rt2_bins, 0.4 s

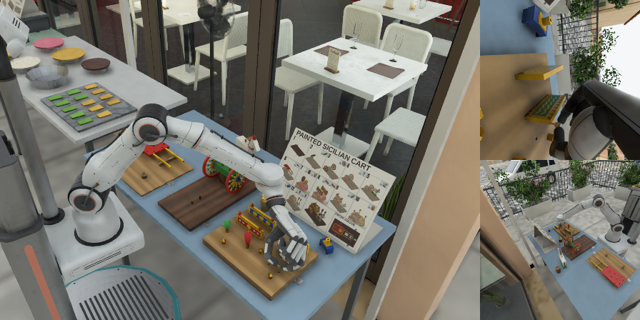R 440 -544 35, -66 -28 -70, 40 -92 0, 0, tips 24 50 154, 26 79 157, 9 62 97, -14 58 86, -30 57 78. Base. Camera -170 -1114 1048, 50 64 -59, 80 -59 3

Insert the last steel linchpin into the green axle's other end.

0 128 129 137 128 128 128 255 128 128 128 128 128 128 128 128 128 128 128 128 128 128 128 128 128 128
